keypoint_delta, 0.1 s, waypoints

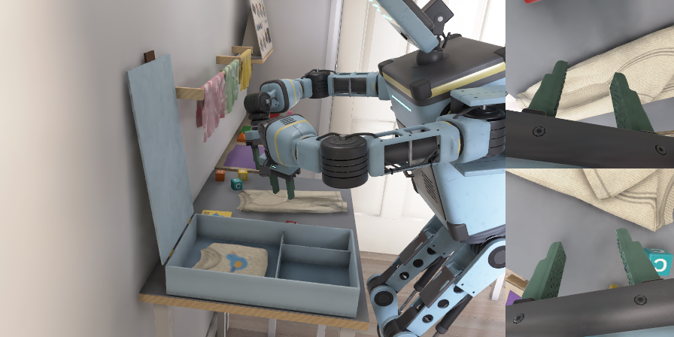R 64 557 1394, 17 96 -23, -80 0 -60, 53. L 110 558 1183, 19 96 21, -75 0 66, 46. Base. Camera 648, 1 38 92, 100 -4 0

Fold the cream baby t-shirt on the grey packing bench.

R496506500498498482498498498 L483511504492497503496499521 B500499500
